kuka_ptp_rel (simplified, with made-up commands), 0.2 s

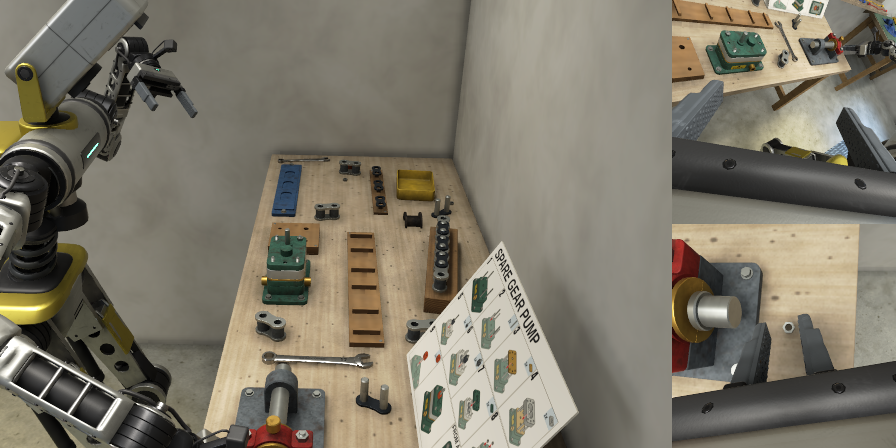R joints 71 88 -97 72 -52 35 -49, 452 -587 60, 60 13 -79, 21 -98 0, 28. L joints -23 51 86 143 -47 91 14, 220 271 350, 54 -70 -47, -59 -71 37, 110. Torso joints 419. Base. Camera 519 -1202 826, 5 88 -47, 100 -5 2

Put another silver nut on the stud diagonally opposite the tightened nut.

R: PTP_REL {A1 -0.64, A2 -1.68, A3 0.47, A4 -3.77, A5 3.98, A6 3.32, A7 -6.76}
